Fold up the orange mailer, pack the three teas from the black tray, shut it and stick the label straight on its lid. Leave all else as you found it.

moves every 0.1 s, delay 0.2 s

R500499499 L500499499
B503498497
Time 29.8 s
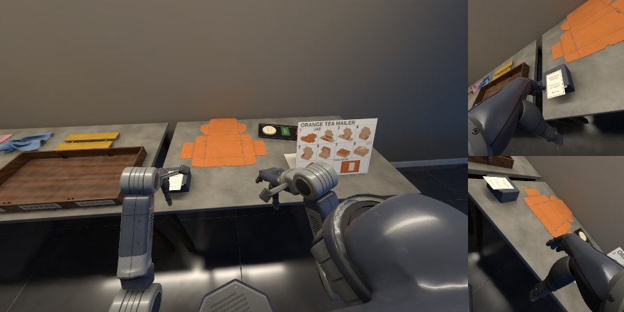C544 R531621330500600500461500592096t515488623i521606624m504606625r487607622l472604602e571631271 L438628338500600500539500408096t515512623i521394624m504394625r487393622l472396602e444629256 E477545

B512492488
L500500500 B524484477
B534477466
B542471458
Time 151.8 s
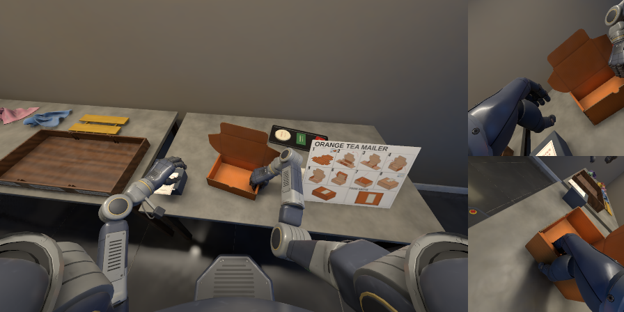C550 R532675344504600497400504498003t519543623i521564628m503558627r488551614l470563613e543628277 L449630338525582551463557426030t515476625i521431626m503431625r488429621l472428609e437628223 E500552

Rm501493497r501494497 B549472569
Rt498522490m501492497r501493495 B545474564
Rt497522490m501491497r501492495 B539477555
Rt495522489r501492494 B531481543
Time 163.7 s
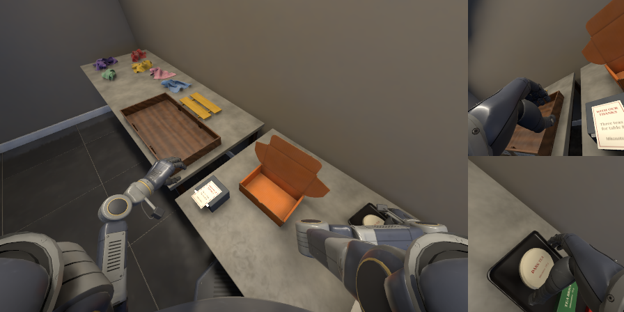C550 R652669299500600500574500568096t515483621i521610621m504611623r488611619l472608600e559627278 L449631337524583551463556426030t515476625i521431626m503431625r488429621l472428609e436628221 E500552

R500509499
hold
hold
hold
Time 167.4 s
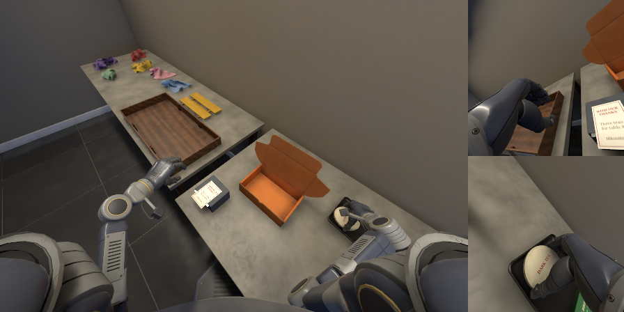C550 R621674309501600500542500591094t514491624i521599626m504600625r487596622l472595607e551633238 L449631337525583551463556426030t515476625i521431626m503431625r488429621l472428609e437628222 E500552

R438497519500478501500
R440496519500479501500e513497493
R442495518501479500500e511499500
R443495517501479500500e506501507
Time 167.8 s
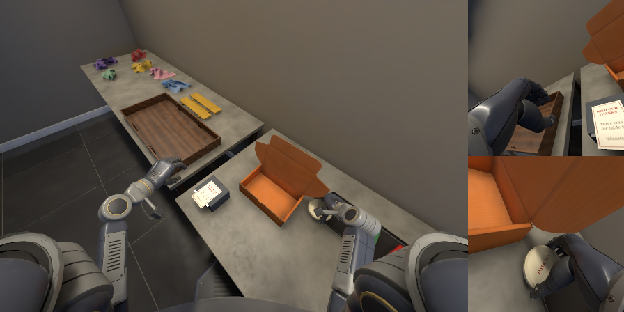C550 R593673318500600500511500599094t514491624i521599626m504600625r487596622l472595607e558630224 L449631337525583551463556426030t515476625i521431626m503431625r488429621l472428609e437628222 E500552

R446496517500481500500t501523503e502503513
R449497516500482500500e500505517
R453497514500484501500
R458496512500485501500
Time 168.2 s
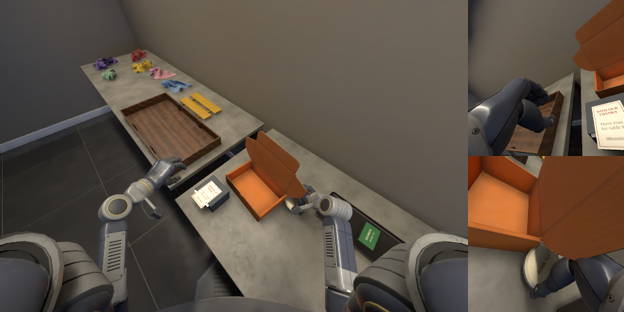C550 R568672326501600500480500598094t514491624i521599626m504600625r487596622l472595607e561631226 L449631337524583551463556426030t515476625i521431626m503431625r488429621l472428609e437628222 E500552

R465496511500487500500
R470497509500490500500
R477498506501492501500
R481498504501494501500t507524504i499489501r501497500
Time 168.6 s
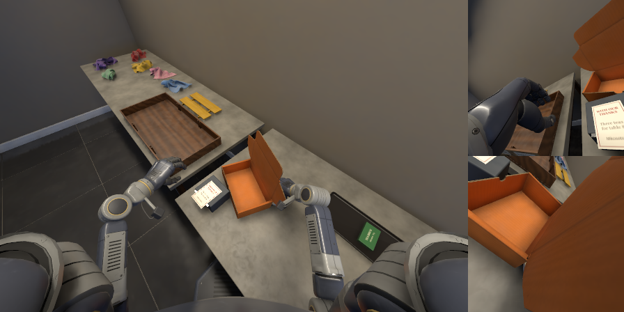C550 R550670332501600500458501591094t514491624i521599626m504600625r487596622l472595607e559633234 L449631337525583551463556426030t515476625i521431626m503431625r488429621l472428609e437628222 E500552

R491502502500498500500t503520500i500496499m500496500r500499500l500499500
R496509500t501510499i501500499m500497500r500499500l500498501
R498514499t500508498i502500499m500497500l500498501
R498511499t501511497i502491498m500489499l500498501
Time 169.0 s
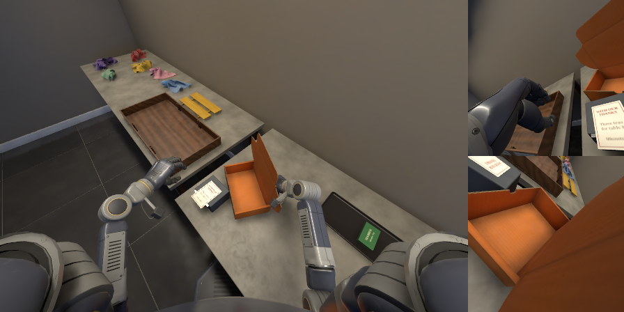C550 R543670335500600501451500587060t516514627i518584628m504594625r488593622l472594607e557633238 L449631337524583551463556426030t515476625i521431626m503431625r488429621l472428609e436628222 E500552

R497506498t501514495i502487497m500486499
Rt501513496i502488498m500486499r500499499
R497502497t500512496i502489498m500487499
R499499499500500500500t500509498i502491499m500490499r500499500l500499500
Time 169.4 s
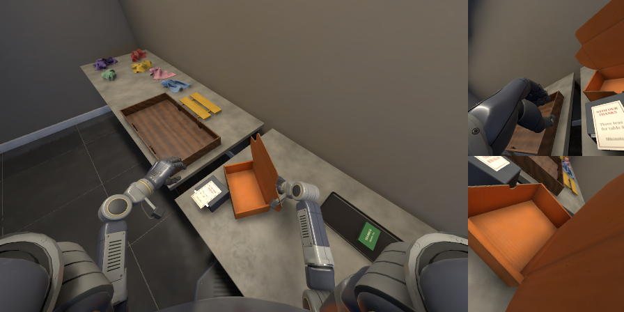C550 R543674335499600501451499587037t516528623i519575625m504584625r488592622l473591609e557633237 L449631337524583551463556426030t515476625i521431626m503431625r488429621l472428609e436628222 E500552

Rt500507499i501492499m500492500r500497500
Rt500505499i501494499m500494500l500499500
Rt500505499i501495499m500494500l500498501
Rt500505499i501495500m500495500r500497500
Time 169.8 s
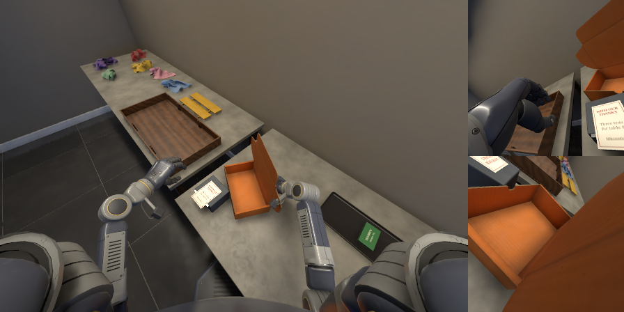C550 R543673335498600501452498588012t517540620i520564623m504570624r488590622l473589609e557633237 L449631337524583551463556426030t515476625i521431626m503431625r488429621l472428609e436628221 E500552

Rt500504499m500496499r500497500
Rt500503499i500497499m500497499r500497500l500501500
Rt500504499i500496499m500496499r500497500
Rm500497500r500497500
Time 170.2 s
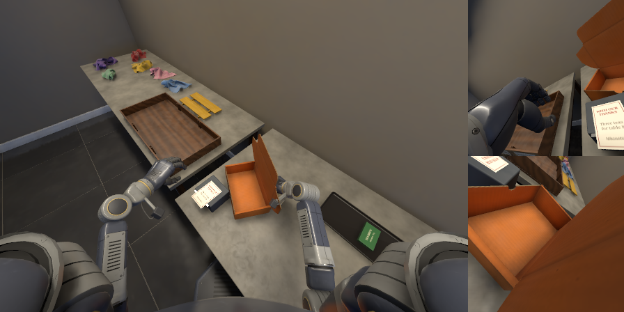C550 R543673335498600501452498588001t517545619i521558623m504564624r488586622l473588610e557633237 L449631337524583551463556426030t515476625i521431626m503431625r488429621l472428609e436628221 E500552

Rt500498502i500500501m500500501l500502499
Rt499490504i500503502m500502502
Rt499489504i500504501
Rt500497501i501500500m500499500r500499500
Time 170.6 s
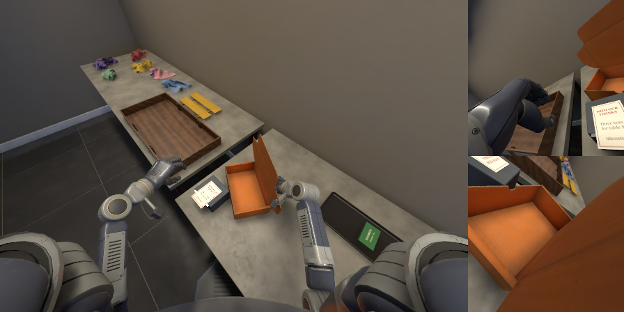C550 R543673335498600501452499588000t516545620i520557624m504561624r488583622l473588610e557633237 L449631337524583551463556426030t515476625i521431626m503431625r488429621l472428609e437628221 E500552

Rt501510497i500494498m500496499r500498500l499503499
Rt502515494i500492497m500495498r500497500
Rt501512495i500494498r500497500
Rt501506498i500496499
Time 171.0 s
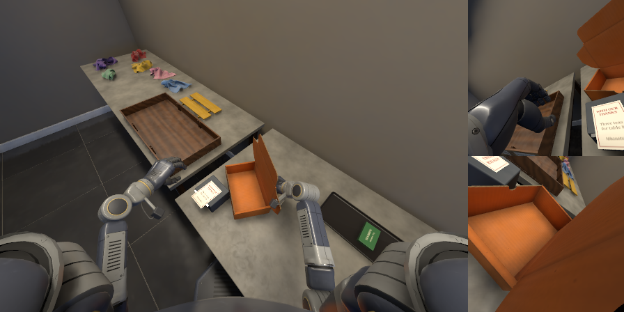C550 R543673335498600501452499588000t516543621i520556623m504560624r488582622l473586610e557633237 L449631337524583551463556426030t515476625i521431626m503431625r488429621l472428609e436628222 E500552

Rt500497501i500500501m500502501l499504499
Rt499490503i500504501m500504502
Rt499492503i500503501m500503502
Rt500500501i500499500m500500501r500499500
Rt501511496i500494498m500497499r500498500
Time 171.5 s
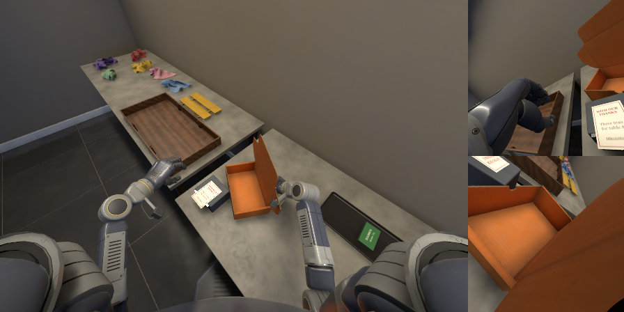C550 R543673335498600501452498587000t516543621i520556624m504559624r488579622l473589609e557633237 L449631337524583551463556426030t515476625i521431626m503431625r488429621l472428609e437628221 E500552

Rt502516494i500492497m500495498r500497500l500499500
Ri500493498
Rt501504499i500497499m500499500r500498500
Rt500494502i500501500m500503501l500499500
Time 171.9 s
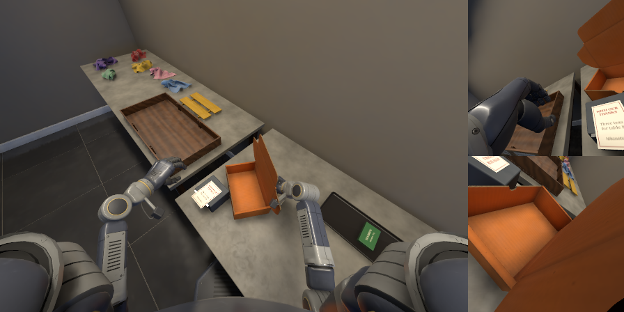C550 R543673335498600501452499587000t515545621i520555624m504558624r488578622l472590609e557633237 L449631337525583551463556426030t515476625i521431626m503431625r488429621l472428609e437628222 E500552

Rt500491503i501502501m500503502
Rt500493502
Rt501501500i500499500m500499500r500499500l500499500
Rt501512496i500494498m500497499r500498500l500499500
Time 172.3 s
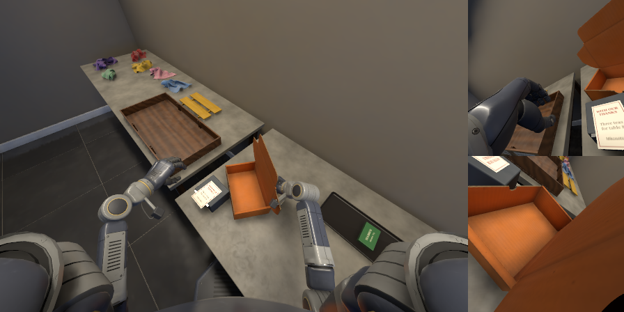C550 R543673335498600501452498587002t515540623i521557624m504559625r488576622l472588609e557633237 L449631337524583551463556426030t515476625i521431626m503431625r488429621l472428609e437628222 E500552

Rt502517494i499492497m500496498r500497499l500498500
Ri500493497r500497499
Rt501503499i500497499m500499500
Rt500493502i501501501m500502502r500501501
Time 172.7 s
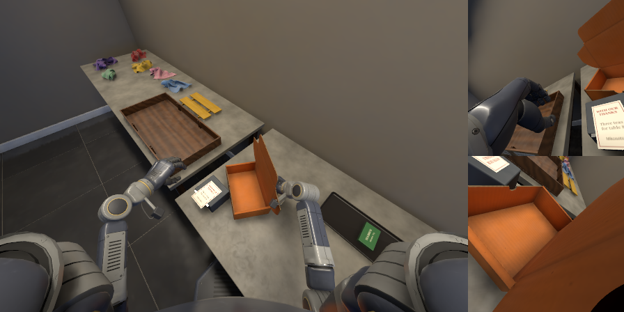C550 R543673335498600501452499587000t515545621i521555624m504557624r488574622l472587609e557633237 L449631337525583551463556426030t515476625i521431626m503431625r488429621l472428609e437628222 E500552

Rt500492502i500502501
Rt500494502i500501501m500502501r500501501
Rt501505498i500497499m500499499r500498500l500499500
Rt502515495i500492497m500497498r500497499
Rt502517493i499491496m500496498r500497499l500499500
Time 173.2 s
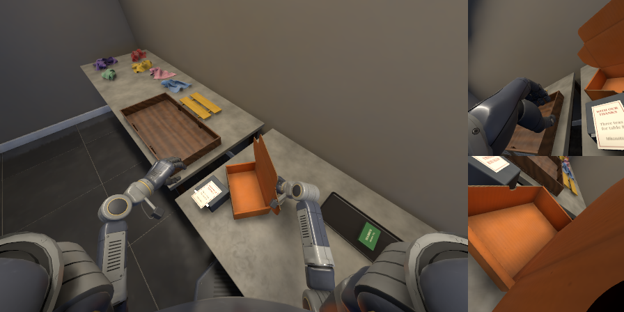C550 R543673335498600501451499587002t515540623i521556625m504557625r488574622l472586609e557633237 L449631337524583551463556426030t515476625i521431626m503431625r488429621l472428609e437628222 E500552

Rt501509496i499494497m500498499l500499500
Rt500498501i500499500m500501501
Rt500492502i501501500m500503501r500501501
Rt500493502m500503501
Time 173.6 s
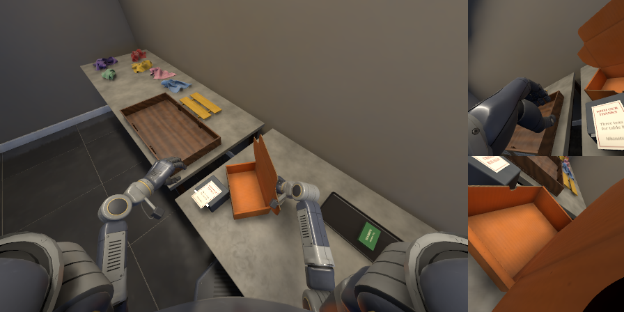C550 R543673335498600501451499587000t515547621i520555624m504555623r488571621l472584609e557633237 L449631337525583551463556426030t515476625i521431626m503431625r488429621l472428609e437628222 E500552

Rt500496501i500501500
Rt501506498i500498499m500499500r500498500l500499500
Rt502515495i499493498m500496499r500497499
Rt502517494i499492497m500496498r500497499l500499500
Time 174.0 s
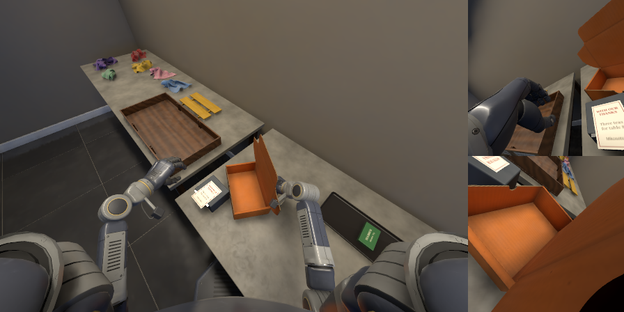C550 R543673335498600501452499587001t515540623i521555624m504557624r488572622l472584609e557633237 L449631337525583551463556426030t515476625i521431626m503431625r488429621l472428609e437628222 E500552

Rt502510496i500494498m500498499r500498499l500499500
Rt501499500i500498499m500501500r499500500
Rt500493502i501501501m500503502
Rr500501501
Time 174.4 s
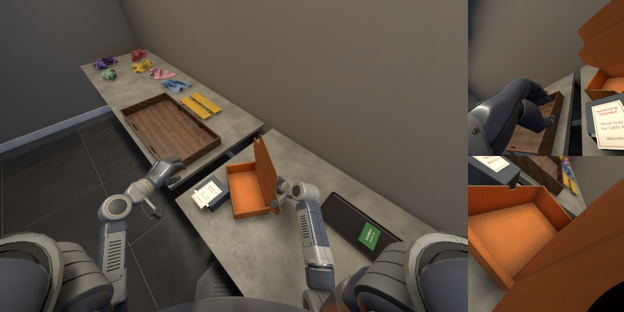C550 R543673335498600501452499588000t515547621i521555624m504554623r488569621l472582609e557633237 L449631337525583551463556426030t515476625i521431626m503431625r488429621l472428609e437628222 E500552

R500500499m500502501
Rt501503499i500498499m500499499r500499500
Rt502512495i499493497m500497498r500498499l500499500
Rt503517493i499491496m501496498r500497499
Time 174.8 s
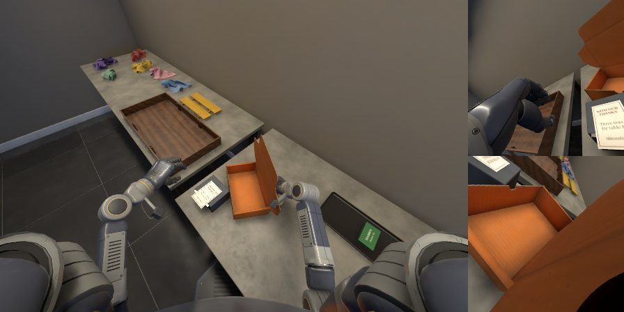C550 R543674335499600501452499588001t515541623i521556625m504557625r488570622l472582609e557633237 L449631337525583551463556426030t515476625i521431626m503431625r488429621l472428609e437628222 E500552

hold
Rt501503499i500497499m500500501r500500501
Rt500493502i500502500m500503501
hold
Rr500499500
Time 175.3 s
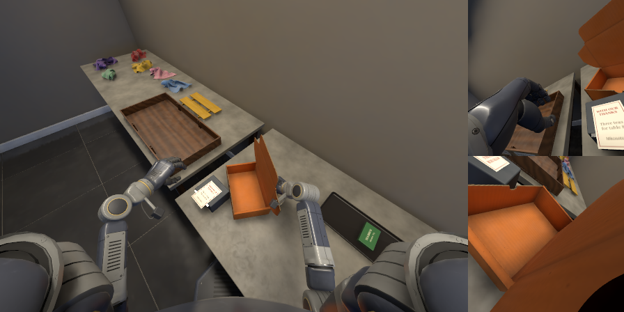C550 R543674335499600501452499588000t515547621i521555625m505555624r488567621l472581609e557633237 L449631337525583551463556426030t515476625i521431626m503431625r488429621l472428609e437628222 E500552

Rt501504499i500497500m500499500r500498499
Rt502513495i500493498m500496499r500497499l500499500
Rt502516494i499491497
Rm500497499
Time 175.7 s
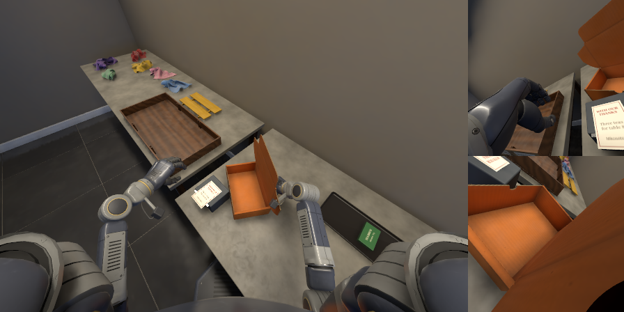C550 R543674335499600501452499588000t515541622i521555624m504557624r488567622l472581609e557633237 L449631337525583551463556426030t515476625i521431626m503431625r488429621l472428609e437628222 E500552

Rt501503499i500497499m500501500l500499500
Rt501494502i500501500m500502501r500501501
Rt500493502i501501500m500502501
R500496499500501499500t500488503i500508502m499508502r500506501l500504500
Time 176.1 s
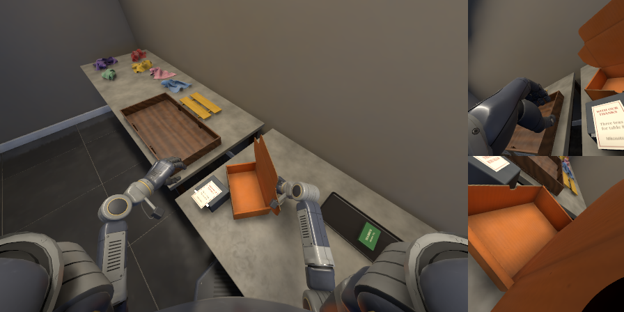C550 R543674335499600501452499588000t515546621i521555625m504555624r488565621l472580609e557633237 L449631337525583551463556426030t515476625i521431626m503431625r488429621l472428609e437628222 E500552

R501490499500503499500t499467504i501530503m499524503r500521502l500513497
R501485499500504498500t500449499i503551498m500544500r500534499l500525492
R502482499499504499500t500449494i501549493m500544497r500534497l501520493
R503476500t501467493i499536490r500524496l501515493
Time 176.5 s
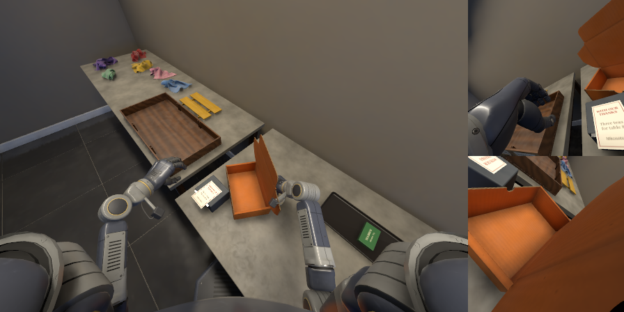C550 R544671335500600501454499589033t514524626i522573628m503571627r487578623l472588608e557633237 L449631337525583551463556426030t515476625i521431626m503431625r488429621l472428609e437628221 E500552

R505469499499499502500t501485495i498521490m500518495r500517496l500509494
R510473498497497504500t502495498i498510494
R514484499496495506500i499498500
R515493499496494507500i500494504
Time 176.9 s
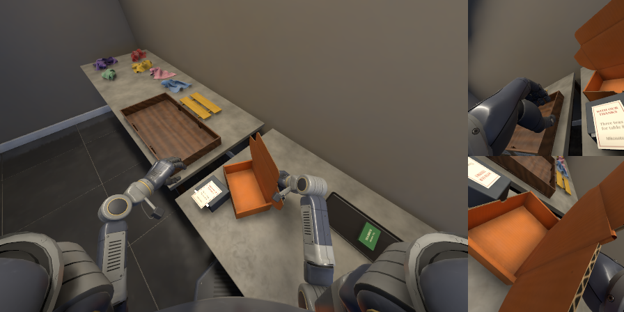C550 R545661335499600499456500590096t515483620i521617619m504608623r487609620l473607600e555634240 L449631337525583551463556426030t515476625i521431626m503431625r488429621l472428609e437628222 E500552

R514497498496494507500i501493504
R509502497497496506500t499500500
R504508497498497504500
R501512497498498502500t499500500
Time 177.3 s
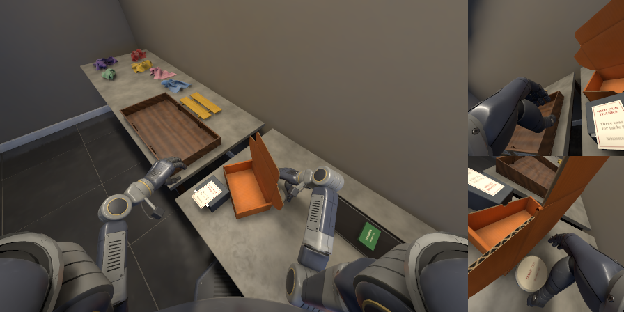C550 R551657334488599492448500586096t517481619i521614620m504613621r487614618l472611597e549634250 L449631337525583551463556426030t515476625i521431626m503431625r488429621l472428609e437628221 E500552

R500515497499499502500
R500512498
R500505499
hold
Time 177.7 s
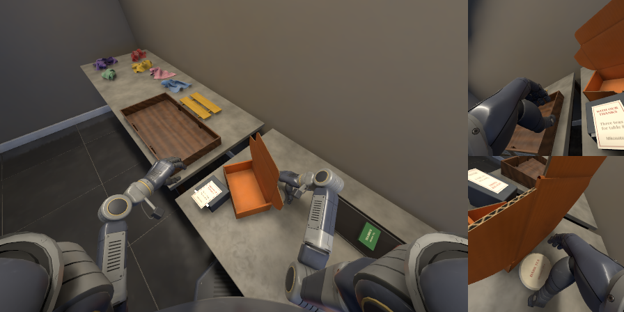C550 R551663333485598490446500584096t515481619i521612620m504613621r487614618l472611597e549634251 L449631337525583551463556426030t515476625i521431626m503431625r488429621l472428609e437628221 E500552

hold
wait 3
R501500498
hold
hold
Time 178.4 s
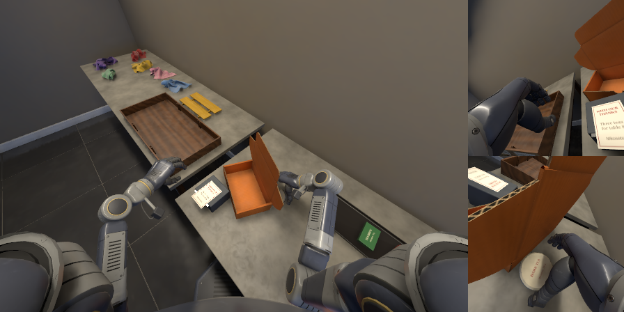C550 R551663333485598490446500584096t515481619i521612620m504613621r487614618l472611597e549634250 L449631337525583551463556426030t515476625i521431626m503431625r488429621l472428609e437628221 E500552

R500501499
R500506500500497499500
R500513500501493498500
R501516501501492498500
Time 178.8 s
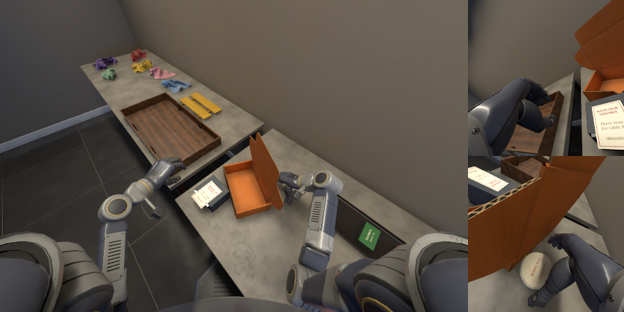C550 R551664333485598490446500584096t515481619i521612620m504613621r487614618l472611597e549634249 L449631337525583551463556426030t515476625i521431626m503431625r488429621l472428609e437628221 E500552

R501517500501494499500
R500517500501497499500
R499517498
R498516498
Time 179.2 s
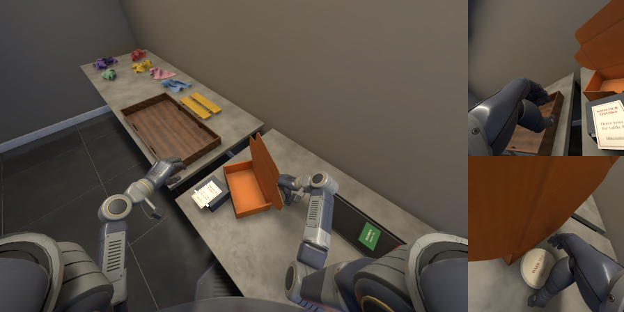C550 R552671334488599490438501578096t515481619i521612620m504613621r487614618l472611597e549634251 L449631337525583551463556426030t515476625i521431626m503431625r488429621l472428609e437628221 E500552

R498513499
R499508499
hold
hold
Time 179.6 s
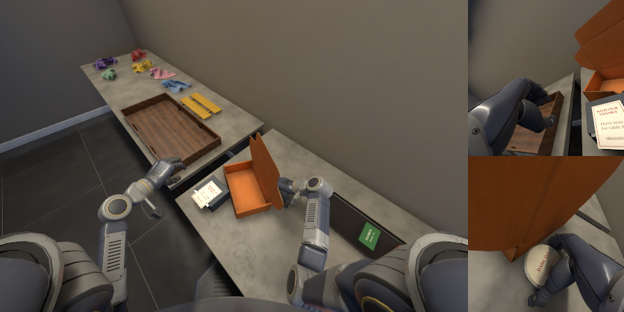C550 R551678334489599490438501578096t515481619i521612620m504613621r487614618l472611597e550634249 L449631337525583551463556426030t515476625i521431626m503431625r488429621l472428609e437628221 E500552

hold
Rt500505503i500495503m500495503r500494503l500495504
hold
Ri500495503m500495503r500494503l500495504
Rt500504502i500494502m500494502r500495501l500495503
Rt500504502i500495502m500493502r500495501
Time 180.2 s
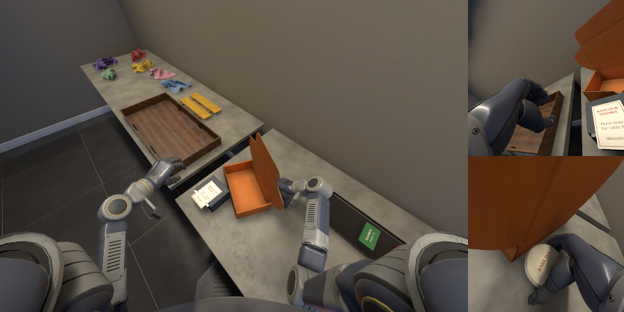C550 R551678334489599490438501578096t515484621i521609622m504612623r487610620l472608600e550634249 L449631337525583551463556426030t515476625i521431626m503431625r488429621l472428609e437628221 E500552

Rt500505502i500499501r500494500l500497502
Rt500505501i500502499m500494501r500494500
Rt500504501m500494501r500495500
Rt500505501r500495500l500498501
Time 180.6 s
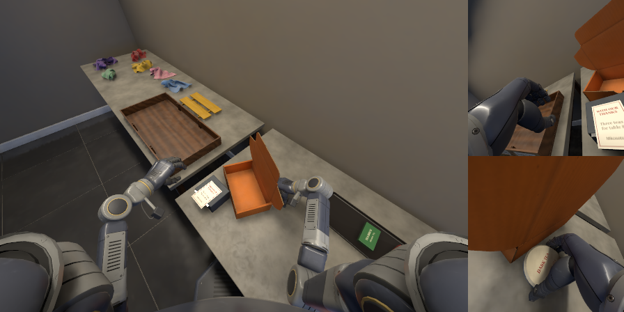C550 R551678334489599491438500578096t515488623i521605625m504609624r488604622l472603603e550634249 L449631337525583551463556426030t515476625i521431626m503431625r488429621l472428609e437628221 E500552

Rt500502501r500494500l500497502
Rt500503501i500501500m500501500r500499500l500499501
Rt500511502i500496501m500499500r500503500
Rt500521503i500492502m500496501r500504500
Rt500526503i499488503m500493501r500501500
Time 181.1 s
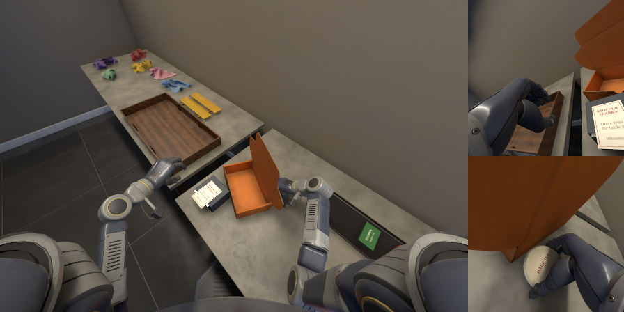C550 R551678334488599491438500578096t516491624i521604625m504607625r487598621l472600605e550634249 L449631337525583551463556426030t515476625i521431626m503431625r488429621l472428609e437628221 E500552

Rt500522502i499486503m500492501r500496501
Rt500520502i499485504r501493501
Rt500519502i499484504
Ri499485504m500494501r501495501
hold
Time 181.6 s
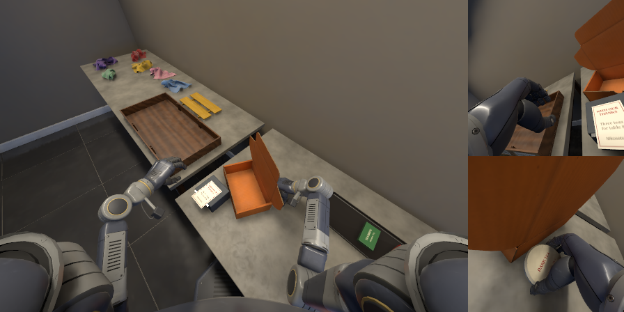C550 R551678334489599491438500578094t516496625i521605624m504606625r487601621l472600604e550634249 L449631337525583551463556426030t515476625i521431626m503431625r488429621l472428609e437628222 E500552

R502498498 L506501497499503501500t500501500i500499500m501499500
R505491498 L515503494497509502500
R509486497500502501500 L522504491495514503500
R514485493502505502500t500522502i499488503m500497500r501498500 L526505490494517504500
R520486487502508502500 L529505489494518504500
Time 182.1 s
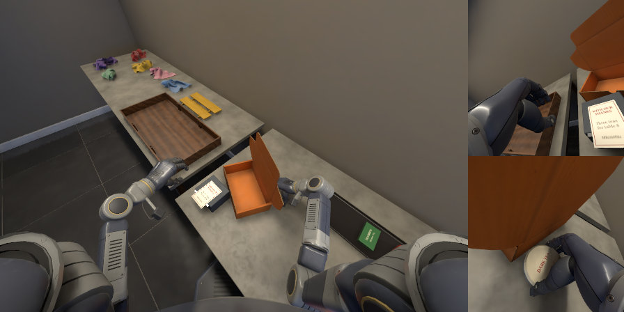C550 R552676333489599490438501578094t516494625i521603625m504604625r487599622l472600604e550634249 L452631336526584548457554428031t515476625i521430626m504430625r488429621l472428609e437629223 E500552

R526486482502512503500 L530506488494518504500
R530486479502515503500 L530507487494517505500
R533486478501518501500 L531507488495517506500
R536486477500522500500 L532509488496515506500
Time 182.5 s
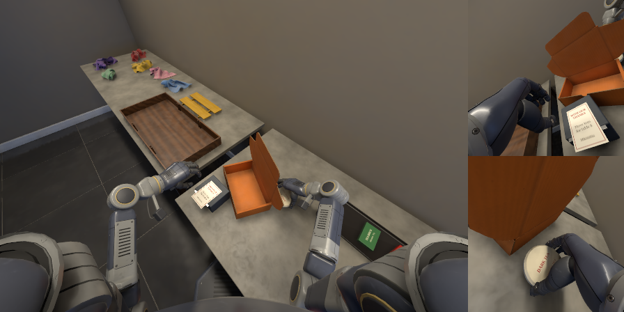C550 R560670329484599494448496585094t516495625i521603625m504604625r487600622l472600604e551634243 L464634331532589532437545437032t515477625i521430626m504430625r488429621l472428609e440632231 E500552

R540486476499526499500e507494467 L533512488496514506500
R542485475499529499500 L533515488496513507500
R543484474498531499500 L535516488496512508500
R543485475498531499500 L535518487496512508500
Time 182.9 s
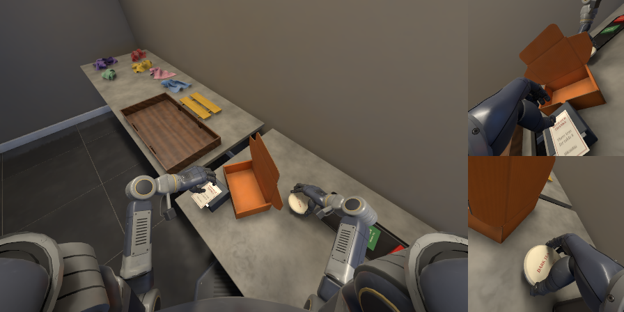C550 R573665320483598500473495596094t516495625i521603625m504605625r487600622l472600604e554632230 L476638326530593520421536449032t515477625i521430626m504430625r488429621l472428609e444633238 E500552

R541486476498530498500 L534519488497511508500
R537488478498528498500 L531518489497510507500
R533488481498525499500 L527515490497509506500
R523491486499517499500 L519510492498506504500
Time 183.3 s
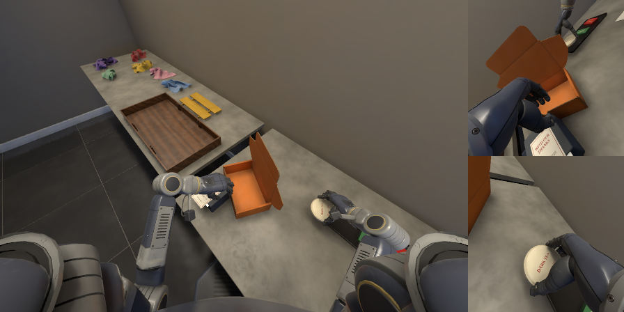C550 R592658310485599505519498598094t516495625i521603625m504605625r487600622l472600604e553630222 L491646321521597509410523464032t515477625i521430626m504430625r488429621l472428609e446634242 E500552

R510496493499507499500 L509504496499503502500
hold
R499499499500500500500
L498500499
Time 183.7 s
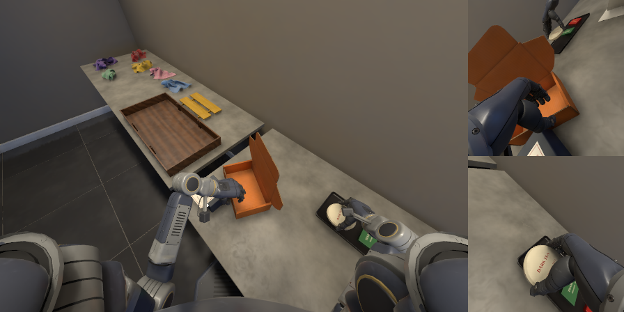C550 R605654303489599507549500587094t516495625i521603625m504605625r487600621l472600604e550630222 L501652317513599503404514474032t515477625i521430626m504430625r488429621l472428609e449634244 E500552

L499504499502500501500
L500510500503499504500
L502515500504499507500
L502518500504500507500
